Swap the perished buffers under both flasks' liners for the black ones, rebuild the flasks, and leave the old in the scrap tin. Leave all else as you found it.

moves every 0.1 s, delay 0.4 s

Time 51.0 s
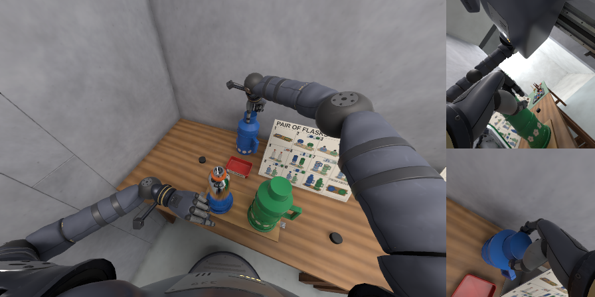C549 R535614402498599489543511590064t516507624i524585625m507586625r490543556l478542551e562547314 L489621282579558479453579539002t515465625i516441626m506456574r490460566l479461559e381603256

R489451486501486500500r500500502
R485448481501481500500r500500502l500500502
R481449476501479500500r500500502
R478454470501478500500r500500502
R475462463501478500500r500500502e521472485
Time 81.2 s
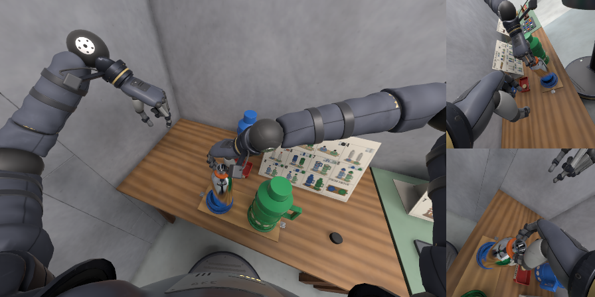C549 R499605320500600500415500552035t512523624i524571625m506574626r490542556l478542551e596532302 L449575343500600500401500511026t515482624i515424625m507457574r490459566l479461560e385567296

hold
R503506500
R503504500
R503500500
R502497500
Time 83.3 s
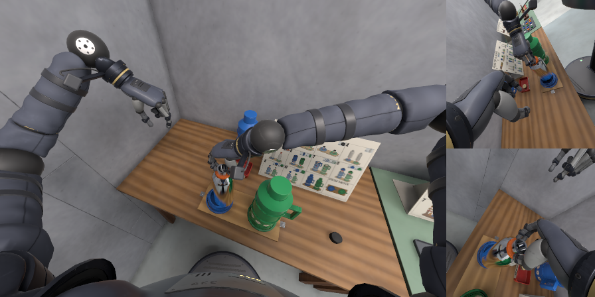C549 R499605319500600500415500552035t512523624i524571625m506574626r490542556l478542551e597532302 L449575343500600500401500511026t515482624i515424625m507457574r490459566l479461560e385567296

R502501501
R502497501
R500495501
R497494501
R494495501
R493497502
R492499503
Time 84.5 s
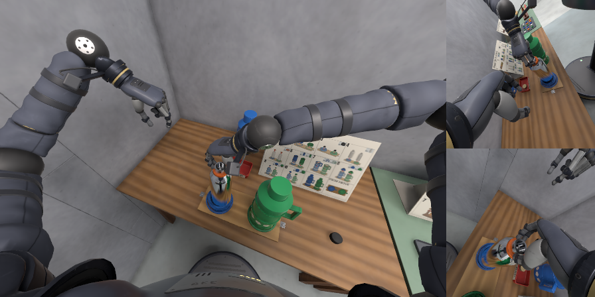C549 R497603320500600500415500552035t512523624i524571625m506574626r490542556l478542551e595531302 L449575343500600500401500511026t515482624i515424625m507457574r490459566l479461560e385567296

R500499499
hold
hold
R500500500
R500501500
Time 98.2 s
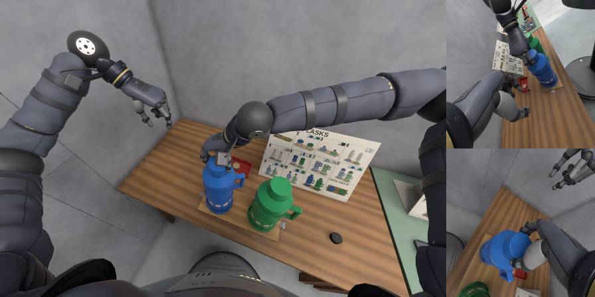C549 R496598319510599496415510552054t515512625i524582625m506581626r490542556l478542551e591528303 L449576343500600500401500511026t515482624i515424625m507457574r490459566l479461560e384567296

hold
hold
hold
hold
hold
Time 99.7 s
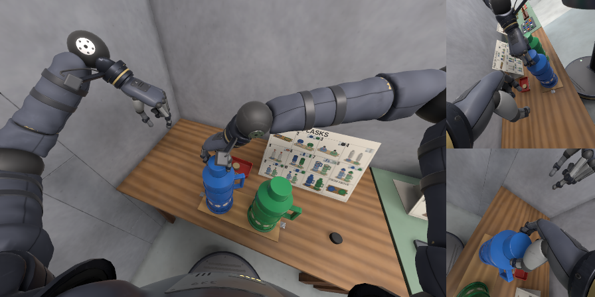C549 R496598319510599496415510552054t515512625i524582625m506581626r490542556l478542551e591528304 L449576343500600500401500511026t515482624i515424625m507457574r490459566l479461560e384567296

hold
R500499500
R500500500
R500501500
R500501499
R500502499
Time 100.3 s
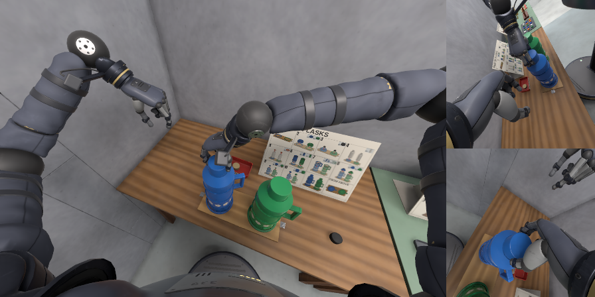C549 R496598319510599496415510552054t515512625i524582625m506581626r490542556l478542551e591528304 L449576343500600500401500511026t515482624i515424625m507457574r490459566l479461560e384567296

R500502499
R500501500500503500500
R500500500500509500500
R500500500500511500500
R499500500500508500500
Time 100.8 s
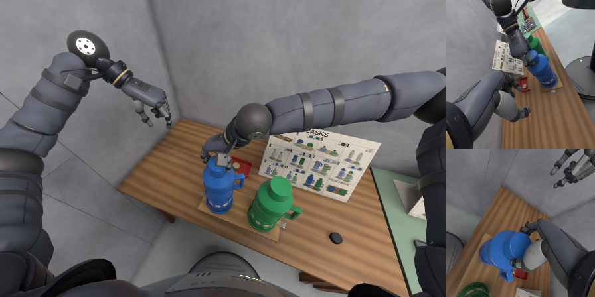C549 R496599320510599496415510552054t515512625i524582625m506581626r490542556l478542551e590529304 L449576343500600500401500511026t515482624i515424625m507457574r490459566l479461560e384567296

R500501500500500500500
R500502499500490500500
R501502500499485500500
R500502500499486501500
R500501499500491501500
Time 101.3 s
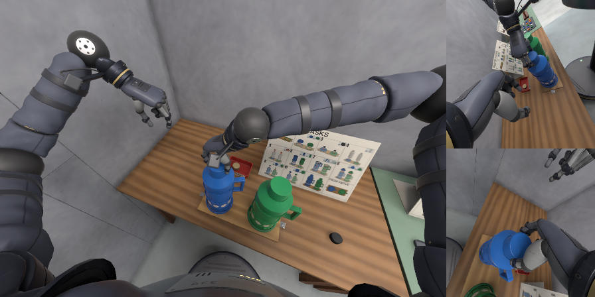C549 R496600320509599494422510562054t515512625i524582625m506581626r490542556l478542551e589529304 L449576343500600500401500511026t515482624i515424625m507457574r490459566l479461560e385567296

hold
Rt502543487r499501500
hold
hold
R500502500499513500500t501536491i498480497m501481495
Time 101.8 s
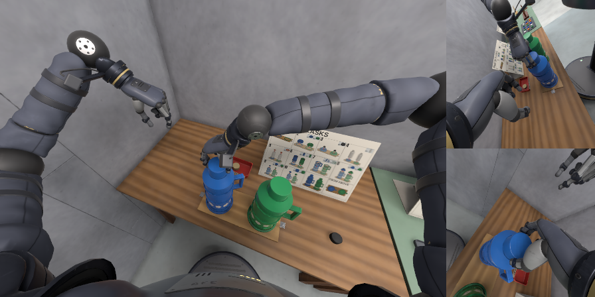C549 R496601320509600496411510545054t515512624i524582625m506581625r490542556l478542551e591532304 L449576343500600500401500511026t515482624i515424625m507457574r490459566l479461560e384567296

R501503500499528499500t500529494i498483498m501484496
R501504500500539499500t502525496i498486499m500486497e485498506
R501504500500546499500t502523497i498487499m500488498
R501504500500552500500t503521498i498488499
R502505500500556500500t503523497m500488497
R501504499499559499500t504527496i498487498m500487497
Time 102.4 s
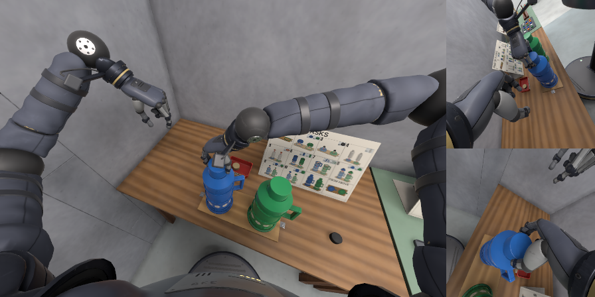C549 R496601320508599493422511562055t512511624i524581625m507581625r490543556l478542551e589530305 L449575343500600500401500511026t515482624i515424625m507457574r490459566l479461560e384567296

R501504499499560499500t504528496
R501504499500559499500
R501504499499559499500t505527496e460506505
R500504499499560499500e467514505
R500504499500560499500e474522505
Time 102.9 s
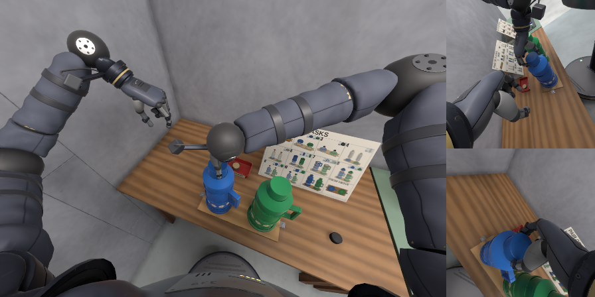C549 R496601320497599490518511598055t512510624i524580625m507580625r490543556l478542551e568529311 L449575343500600500401500511026t515482624i515424625m507457574r490459566l479461560e384567296

R499504499500559500500
R499504499499559500500
R499504500499560500500t505528496
R499504500500560500500
R499504500500560501500
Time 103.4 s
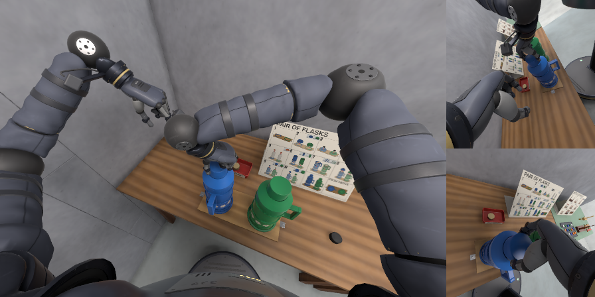C549 R496602320490599497592510538056t513510624i523580625m507580625r490543556l478542551e554535313 L449576343500600500401500511026t515482624i515424625m507457574r490459566l479461560e384567296

R499504501500560501500e518505501
R500504502500560500500e524502500
R500504502500560500500
R500504502500560501500
R500504502500560501500e541507496
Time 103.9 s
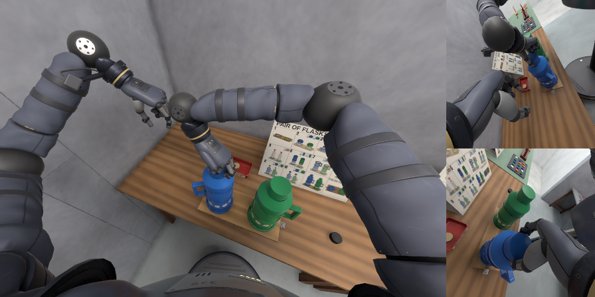C549 R496602320492599507575511435056t514510624i524581625m507580625r490543556l478542551e553542315 L449575343500600500401500511026t515482624i515424625m507457574r490459566l479461560e385567296

R501504502500553501500e539504494
R501504502500543501500e533499493
R501503502500529500500e523497494
R502503501500513500500
hold
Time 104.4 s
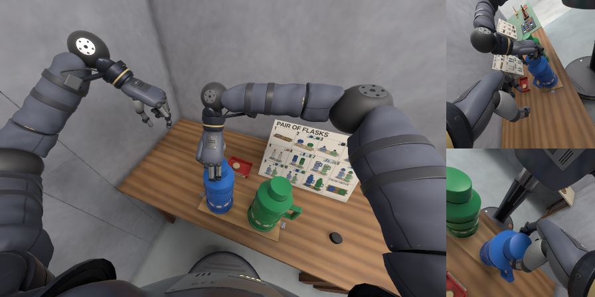C549 R496602319503599510475511404056t514510624i523581625m507580625r490543556l478542551e569543314 L449575343500600500401500511026t515482624i515424625m507457574r490459566l479461560e385567296

hold
Rt505527496i499487499m499488498
R502504501t502513499i500494500m499494499
R502503501t499500500i499500500m501500500
Rt499498500i500501500m501501500
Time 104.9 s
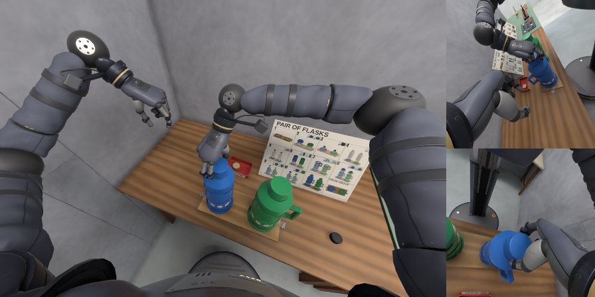C549 R496602320507599508437510423056t514510624i523581625m507580625r490543556l478542551e579542311 L449575343500600500401500511026t515482624i515424625m507457574r490459566l479461560e385567296

R502502501500498500500t500497500i500502500m501502500
R501500501500487500500t500497500i500503500m500503500
R501498500500473500500t501496500i500506500m500507500r500499502l500499502
R501498499501457500500t501498500i500505500m500506500r501497504l500499503
R500498500501446500500m500504500r500498506l501498506
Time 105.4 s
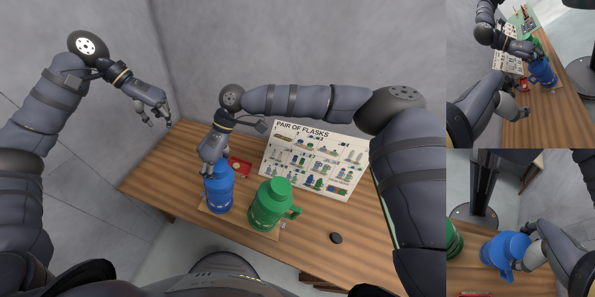C549 R496602320507599508437510423059t514508624i523582625m507582625r490543556l478542551e579542311 L449575343500600500401500511026t515482624i515424625m507457574r490459566l479461560e385567296

R500499500500442499500m500501500r500499503l501499504
R500499499500442499500i500499500m499499500r500500502l500500503
R501500500500441499500i500499500r500500502l500500502e467489500
R501500500501441499500m500499500
R501500500501441500500t500501500r500500502l501500502
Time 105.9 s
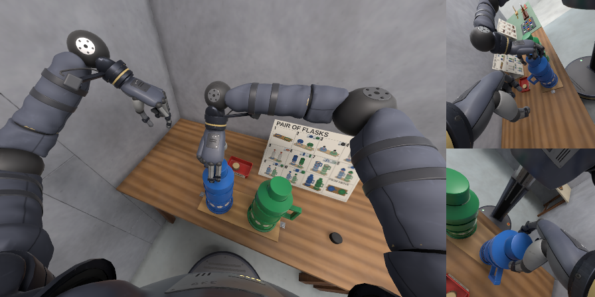C549 R496601320499599511502511401070t515504624i524589625m507590625r490540561l478540555e563544314 L449575343500600500401500511026t515482624i515424625m507457574r490459566l479461560e384567296

R500500500500441500500r500500502
R500499501500441499500r500500502l500500501e496485497
R500500501501441499500l500499501
R500500500501442500500
R500499500500442500500e514469493
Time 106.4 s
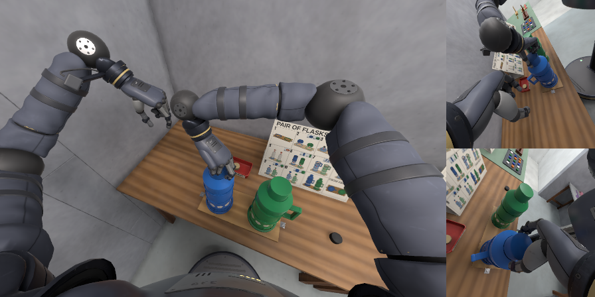C549 R496602320490599506585511448069t515504624i524589625m506589625r490540564l478540558e553540314 L449576343500600500401500511026t515482624i515424625m507457574r490459566l479461560e385567296

R500500501500441500500e518465491
R500500500500441500500e531488496
R500500499500442500500
R500500500500442500500
R500500501500441500500
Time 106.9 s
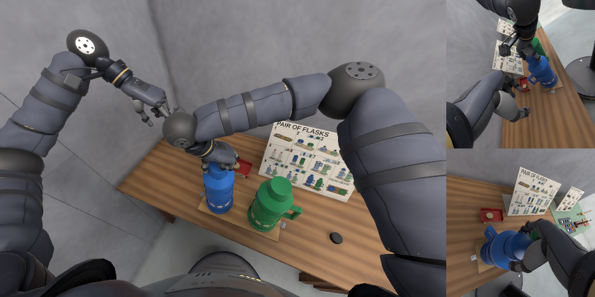C549 R496601320491599494578510562069t515505624i524589625m507589625r490540566l478539560e557526311 L449575343500600500401500511026t515482624i515424625m507457574r490459566l479461560e385567296

R500500500500442500500
R500500499500444500500e541506489
R499500499499446501500e529490486
R499499500499453501500e518486488
R499498501500462501500
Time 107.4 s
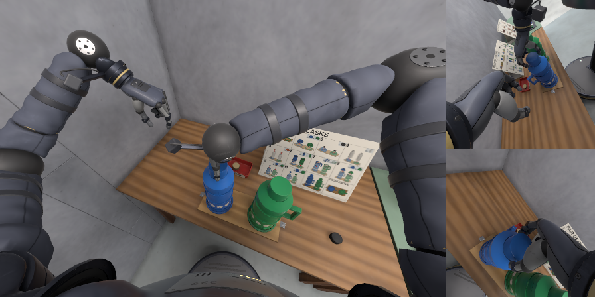C549 R496602320502599490490510599069t515505624i524589625m507589625r490540566l478539560e575527309 L449576343500600500401500511026t515482624i515424625m507457574r490459566l479461560e384567296

R499499501500477501500
hold
R501500501499499501500
hold
hold
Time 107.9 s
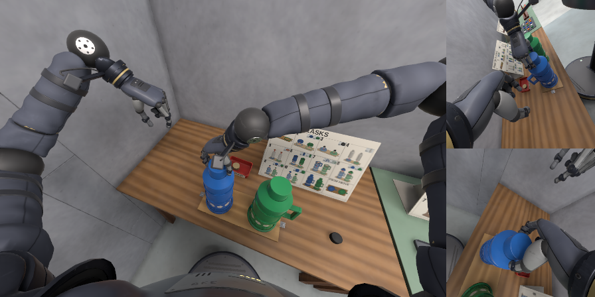C549 R496601320510599495415511551069t515505624i524589625m507589625r490540566l478539560e588525304 L449575343500600500401500511026t515482624i515424625m507457574r490459566l479461560e385567296

R500500499500500500500t500503500i500498500m500497500
Rt500512500i500489500m500489500
Rt500502500i500499500m500499500
R500501500500502500500t500507500i500498500m500498500r500500499l500500499
R500502500500513500500t501516499i499494500m500494499r500500497l501500497
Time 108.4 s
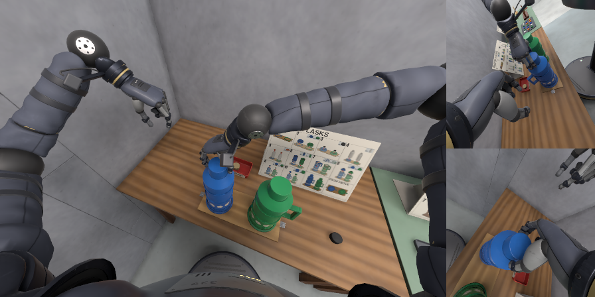C549 R496601320509599495411510545069t515505624i524589625m507589625r490540566l478539560e590527303 L449575343500600500401500511026t515482624i515424625m507457574r490459566l479461560e384567296

R500503500500527499500t502525496i499488499m499488497
R500504500500540499500m499489498r500500497l501501497e488511509
R500504501500550500500t503526496i499486499m500487498r500500497e482521514
R501504501500556500500i499487499l501500498e469513515
R501504501500558499500m500488498r500500497l500500498e457500513
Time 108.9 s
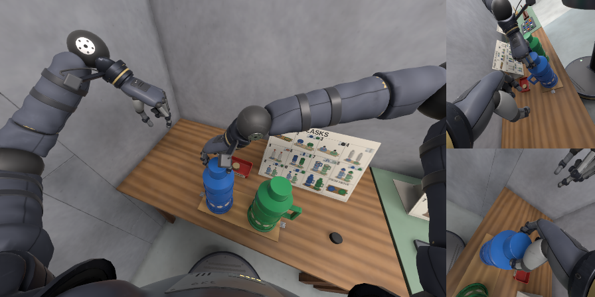C549 R496601320509599494415510552058t514511624i524584626m507584625r490540564l479539559e589526304 L449575343500600500401500511026t515482624i515424625m507457574r490459566l479461560e384567296

R500504500500559499500l500500498
R500504500499559499500
R501504500499559499500r500501498l500501498e456499505
R501504500499560499500e460501503
R500504500500560499500e471525507
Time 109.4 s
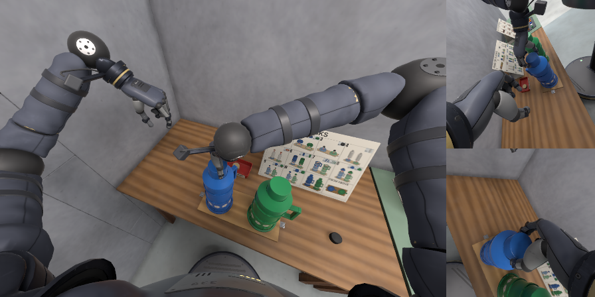C549 R496602320500599490489510599056t514511624i524583625m506582625r490540560l479540555e576530309 L449576343500600500401500511026t515482624i515424625m507457574r490459566l479461560e384567296

R500504499499559499500t505526496r500501499l500501499e480538508
R501504500499559500500e485528505
R500504500499559500500e488514502
R500504499499560500500r499501499e496509501
R500504499499560500500
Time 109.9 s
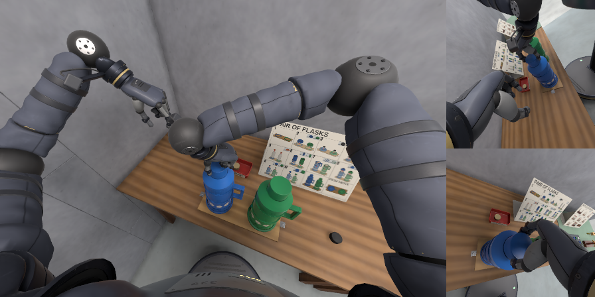C549 R496602320490599496589510544056t513512624i524583625m506582625r490541557l478541552e554537314 L449575343500600500401500511026t515482624i515424625m507457574r490459566l479461560e385567296

R500504501499559501500
R500504501499559501500e518499500
R500503501500560501500e524493499
R500503501500560501500
R500503501499559501500e539509498
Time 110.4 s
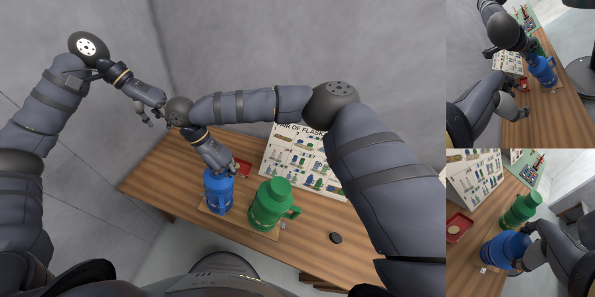C549 R496603320492599507579510440056t515511624i524583625m506582625r490542556l478542551e554543315 L449576343500600500401500511026t515482624i515424625m507457574r490459566l479461560e385567296

R500504501499559501500
R501503501500552501500
R501503501500541501500
R500503501500524501500
R501503500500510500500
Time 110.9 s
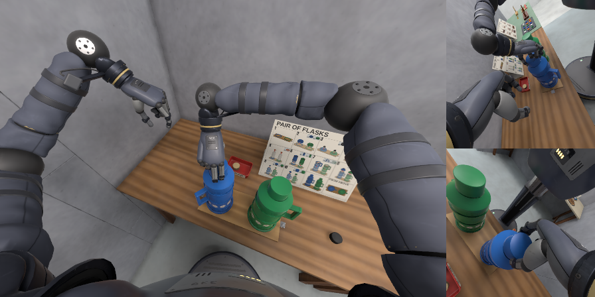C549 R496602320501599511493511401056t515511624i524583625m506582625r490542556l478542551e566542314 L449575343500600500401500511026t515482624i515424625m507457574r490459566l479461560e385567296

R501503500
hold
Rt503523497i498489499m500491499r500501500
Rt501510500i499496500m500496500
R501502501t500499500i500501500m500501500r500499500
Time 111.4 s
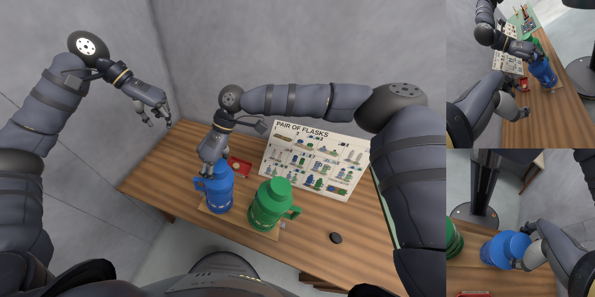C549 R496603320507599508436511424056t515511624i524583625m506582625r490542556l478542551e578541311 L449576343500600500401500511026t515482624i515424625m507457574r490459566l479461560e385567296

R501501501t500498500i501502500m500502500r500499500
R501500500500499500500t500497500i500503500m500503500
R501500500500488500500t500496500i500503500m500503500
R501499500500475501500t500495500i500504500m500505500r500500503l500499501
R500499500500460500500t500497500i500502500m501504500r500499504l501497503
R500499499500448500500m501501500r500497504l501498505
R499499499500443500500r500499506l500499503
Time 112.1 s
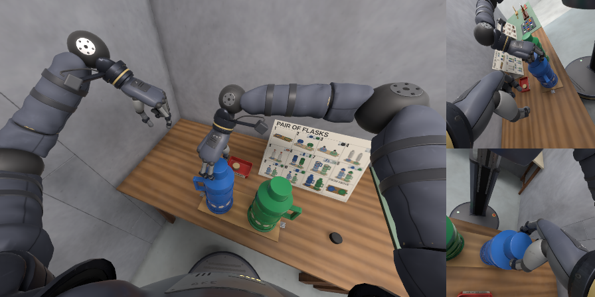C549 R496603320507599508436511424061t515509624i524585625m506585625r490542556l478542551e578541311 L449576343500600500401500511026t515482624i515424625m507457574r490459566l479461560e385567296

R500499500500441499500m500499500l500500502
R501500500500441499500l500500502
R501500500500441500500r500500502
R501500500501441500500l501500502
R501500501501441499500r500500501l501500502e486488498
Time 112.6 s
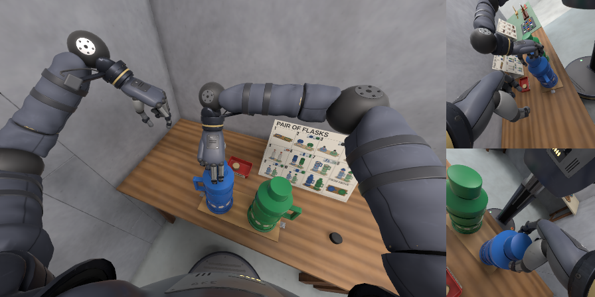C549 R496602320498599510508511401069t515505624i524589625m507589625r490539562l478539556e564543314 L449576343500600500401500511026t515482624i515424625m507457574r490459566l479461560e385567296

R501500501501441499500
R500499501500441500500
R500500500500441500500
R500500500501442500500e513475495
R500500501500442500500e519471493
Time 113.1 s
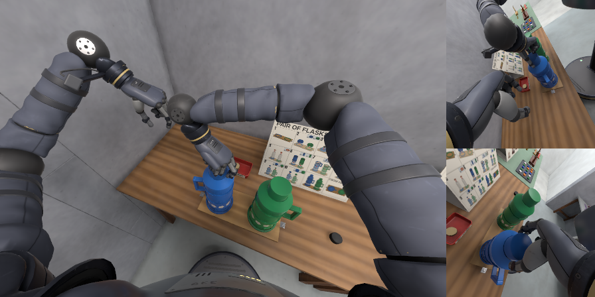C549 R496602320490599504592511463069t515504624i524589625m506589625r490540566l479539559e552540314 L449576343500600500401500511026t515482624i515424625m507457574r490459566l479461560e385567296

R500499500500441500500
R500499500500441500500e537498497
R500500500500442500500
R500500500500442500500
R500500500500441500500
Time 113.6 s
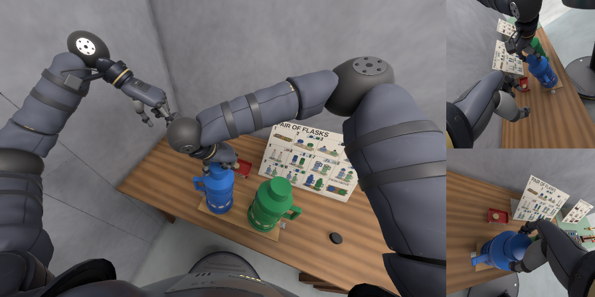C549 R496602320492599493574511567069t515504624i524589625m506589625r490540566l479539559e557529312 L449575343500600500401500511026t515482624i515424625m507457574r490459566l479461560e384567296

R499500499500442501500
R499501499499444501500e532493486
R500500500500451501500e519484487
R499498501500460501500
R499499501499475501500
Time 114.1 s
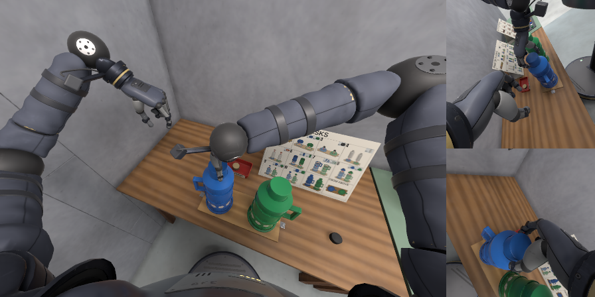C549 R496602320505599490463511592069t515504624i524589625m506589625r490540566l479539559e583531307 L449576343500600500401500511026t515482624i515424625m507457574r490459566l479461560e384567296

R500500501499490501500
hold
hold
Rt500502500i500498500m500498500
Rt500510500i500490500m500490500
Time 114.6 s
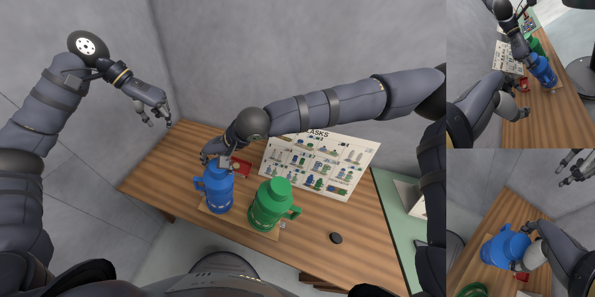C549 R496602320510599495412511546069t515504624i524589625m506589625r490540566l479539559e589528304 L449575343500600500401500511026t515482624i515424625m507457574r490459566l479461560e385567296

Rt500512500i500489500m500488500
R500500500500502500500t501503500i500499500m500499500
R500501500500513500500t501511499i499497500m500498499r500500498l500500499
R501503500500527500500t502521498i499492499m500493498r500500497l500500497
R501504499500541500500t502524497i499489499m500490498r500500497l501500497e489515509
